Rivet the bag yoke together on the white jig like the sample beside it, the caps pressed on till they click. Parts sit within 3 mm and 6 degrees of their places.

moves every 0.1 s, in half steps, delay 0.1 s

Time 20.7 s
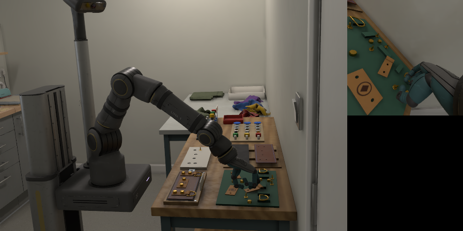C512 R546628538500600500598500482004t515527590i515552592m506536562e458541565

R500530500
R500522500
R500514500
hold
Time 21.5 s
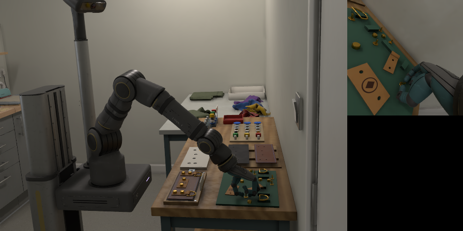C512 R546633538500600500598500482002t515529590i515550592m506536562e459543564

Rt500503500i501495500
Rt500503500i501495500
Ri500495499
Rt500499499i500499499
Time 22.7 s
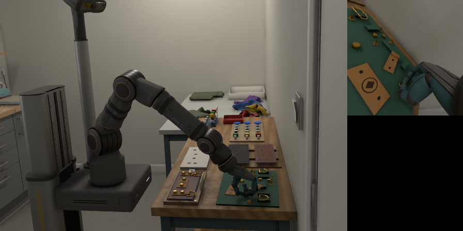C512 R546633538500600500598500482000t515532590i516544591m506536556e459543564

R500498500
R500496500
R499484502
R500468504
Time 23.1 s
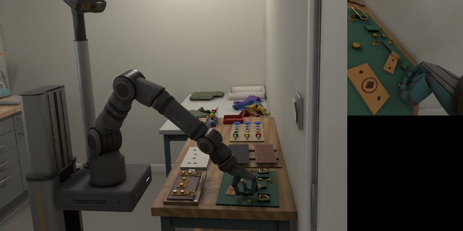C512 R546633538500600500598500482000t515532590i516544591m506536555e459543564

R495452522t501503499i500497498m500501499
R488440550
R480444579500492500500
R474458600499480502500
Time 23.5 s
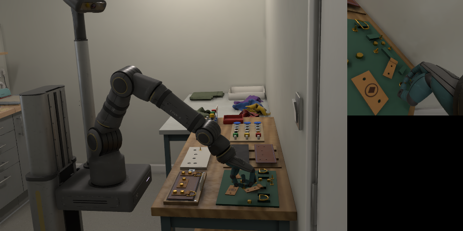C512 R544625544500600500598500482000t515532590i516544591m506537554e455538570

R470476614500472504500
R467490626499470506500
R466498634499472506500
R464500637500474504500
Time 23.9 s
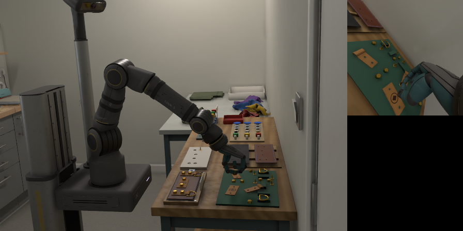C512 R539622563498600499600502497000t515532590i516544591m506537554e449533577

R463500639500474504500
R464500637500476504500
R464500637500474504500
R464500637500474504500
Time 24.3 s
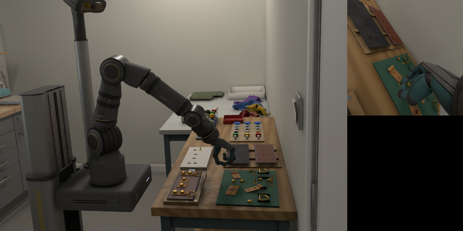C512 R533622585496600498599504511000t515532590i516544591m506537554e444530585

R464500637500474504500
R464500637500476504500
R465500640500476504500
R463500639500476504500
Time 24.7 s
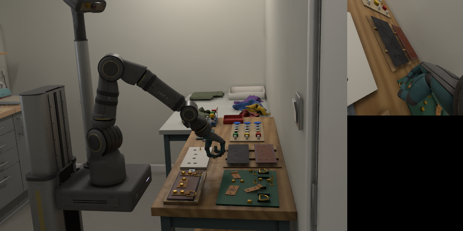C512 R527622607494600497597507524000t515532590i516544591m506537554e441529591

R465500640500474504500
R466498638500474504500
R466498638500474504500
R464500637500474504500
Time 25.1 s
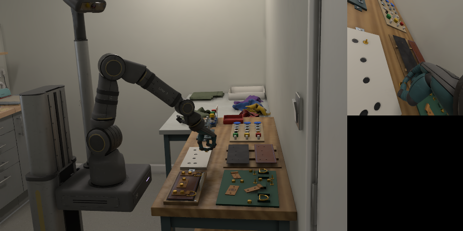C512 R522622629492600495592509537000t515532590i516544591m506537554e442529594

R464502637500472504500
R467502632500470504500
R469506622500472504500
R471514612500478504500
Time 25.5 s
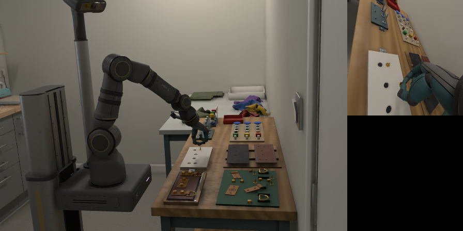C512 R516622650491599493585511551000t515532590i516544591m506537554e447531596

R475524590
R482532564
R490530537
hold
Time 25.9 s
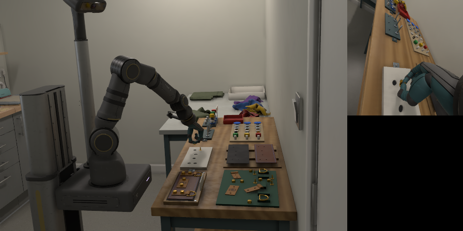C512 R512626663490599492582513556000t515532590i516544591m506537554e453533600

hold
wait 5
R502498496
hold
hold
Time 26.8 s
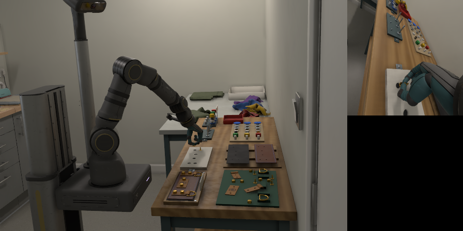C512 R512627663490599493582512556000t515532590i516544591m506537554e454534601

hold
R502508496
R502516496
R502522496
R501522498
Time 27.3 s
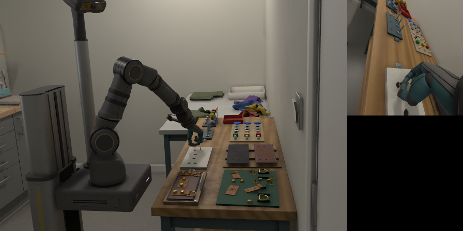C512 R512629663490599493582512556000t515532590i516544591m506537554e455534602

R499518497
R500514500
R503508499
R504504500
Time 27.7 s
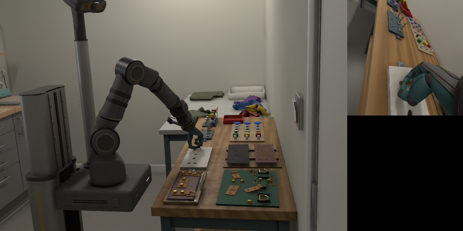C512 R513632663490599493582512556000t515532590i516544591m506537554e456535603

R505502502
R507500503501498498500
R504500500505500494500
R501500498509500489500
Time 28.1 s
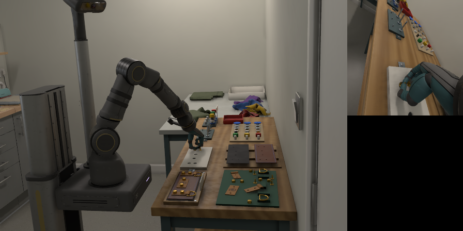C512 R513632664491599493582512556000t515531590i516544591m506537554e456535603

R497500497509500489500
Rt500503499i500498500
R499498497t500501500i500499500
Rt500499500i500501500
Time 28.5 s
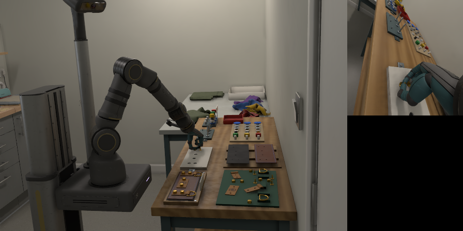C512 R513632664495600497582505557000t515531590i516544592m506537554e454534604

Rt500498500i500501499
Rt500498500i500502499
Rt500497500i499503500
Rt500496500i499504500
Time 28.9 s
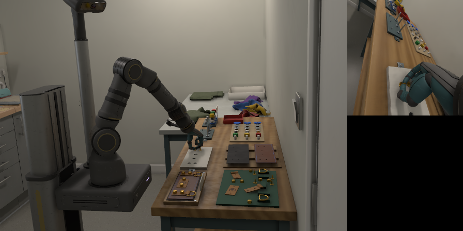C512 R513632664496600497582505557000t515529590i516547591m506537554e454534604

Rt500498500i499505500m500499503
Rm500500505
Rm500500505
Rm500500505
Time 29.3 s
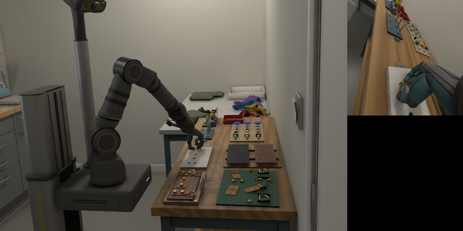C512 R513632664496600497582505557005t515527590i515552591m506537558e454534604

hold
hold
R503480493
R508460486m500500501
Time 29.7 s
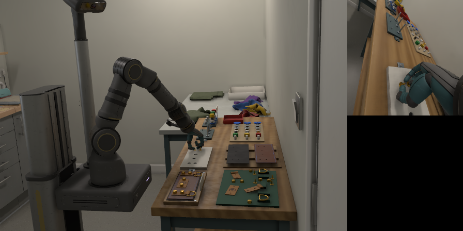C512 R513632664495600497582505557005t515527590i515552591m506537561e454534603

R523444464500498500500
R535442441500494500500
R550456419500484500500
R558472406501474498500
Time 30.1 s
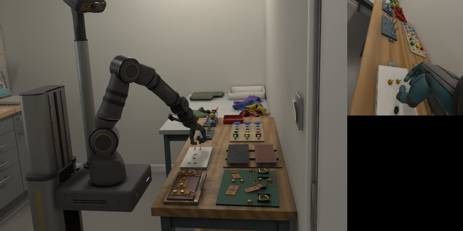C512 R518624657496600497581505559005t515527590i515552591m506537562e452532596

R565486395503468499500
R572492385503468497500e547530387
R574494380503470497500e548542379
R575496378502470496500
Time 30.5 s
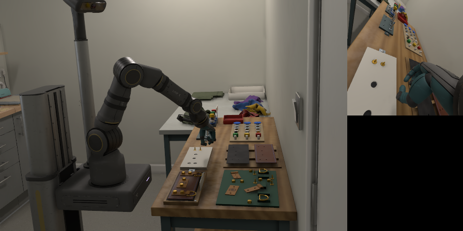C512 R527622643496600497571504570005t515527590i515552591m506537562e456534585

R575498378501472498500
R575500378501472498500
R575500378503472499500
R572500379503472499500
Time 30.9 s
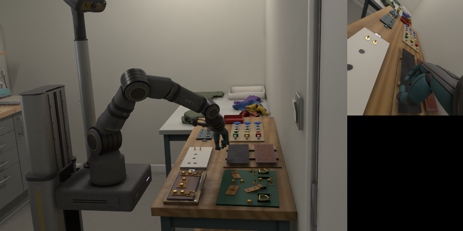C512 R540622622498600498558502582005t515527590i515552591m506537562e464546564

R572500379501472498500
R573500382501472498500
R572502385501468498500
R567504392501466498500
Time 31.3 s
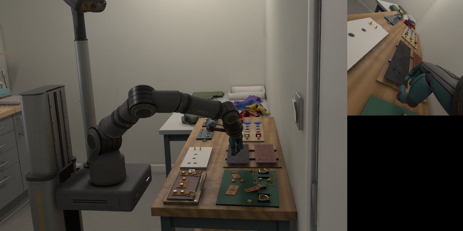C512 R551621605499600499546501589005t515527590i515552591m506537562e469555557

R560510402501472498500
R552514414501480498500
R539522434
R527526455
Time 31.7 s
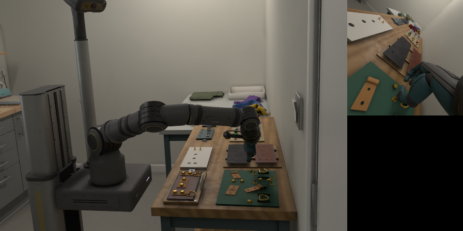C512 R561624589500600500531500595005t515527590i515552591m506537562e478570556

R513522475
hold
hold
hold
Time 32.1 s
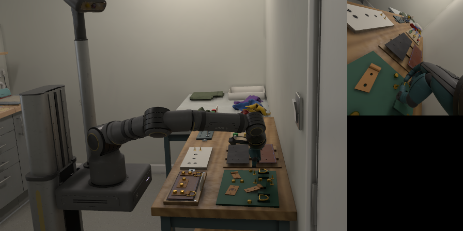C512 R563627586500600500531500595005t515527590i515552591m506537562e480573556

R500498500
hold
hold
hold
R499498502
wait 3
R500510500
R501522503
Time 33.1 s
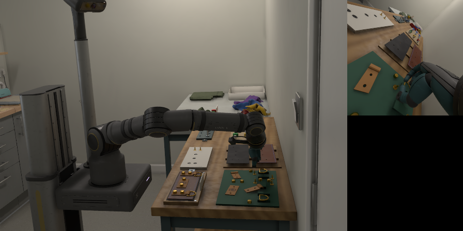C512 R563626586500600500531500595005t515527590i515552591m506537562e480572556

R501532503
R501534503
R500528500
R500522500
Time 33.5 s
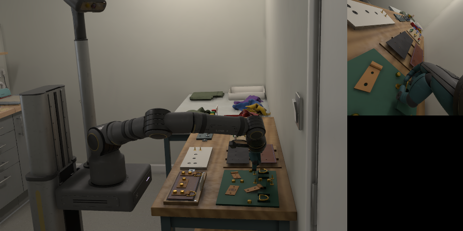C512 R563631586500600500531500595005t515527590i515552591m506537562e480574556

hold
hold
hold
Rt500502500i500498500
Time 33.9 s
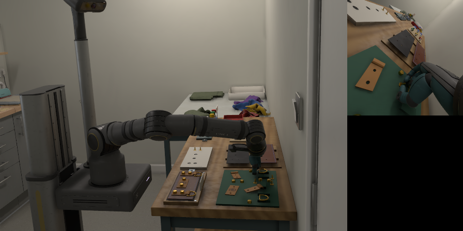C512 R563633587500600500531500595005t515527590i515552591m506537562e480575556

Rt500504500i500496500
Rt500504500i501496500
Rt500504500i501496500
Ri501496500
Rt500503500i500496500
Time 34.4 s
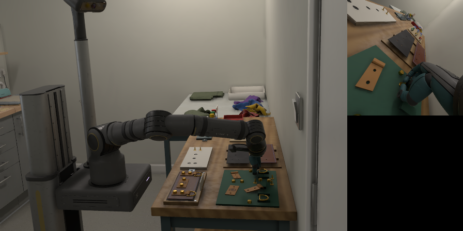C512 R563633587500600500531500595000t515531590i516547591m506537562e480575556

Rt500499500i499500500
Rt500501499i500499499m500500499
Rt501502498i501497498m500500497
hold
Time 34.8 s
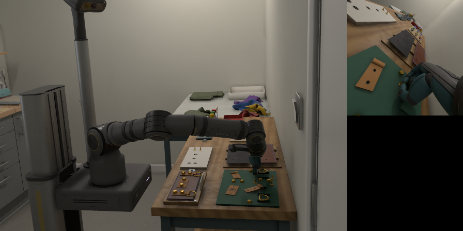C512 R563633586500600500531500595000t515532590i516546591m506537562e480575556

Rt500503499m500500497
Rt500503499m500500497
hold
Ri500497499m500500497
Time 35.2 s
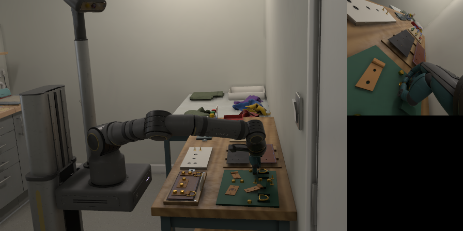C512 R563633586500600500531500595000t515532590i516545591m506537558e480575556

hold
hold
R500496500m500501498
R497484501
